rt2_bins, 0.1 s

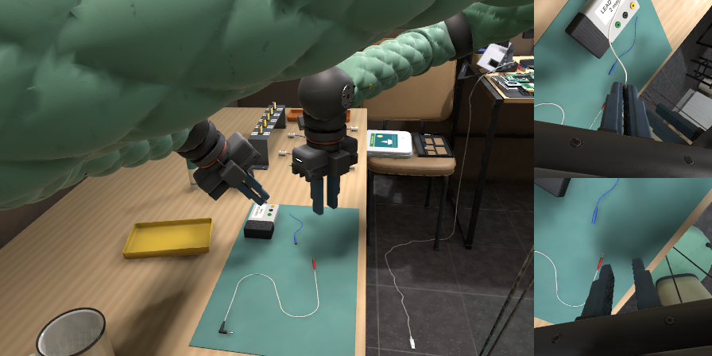R 416 292 902, 0 0 -100, 6 -100 0, 23. L 494 384 915, -8 -59 -81, -12 -80 59, 4. Camera -115 691 1314, 78 -42 -47, -50 -86 -6

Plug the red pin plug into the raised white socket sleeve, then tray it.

0 123 135 123 128 128 114 202 128 128 128 128 128 128 255
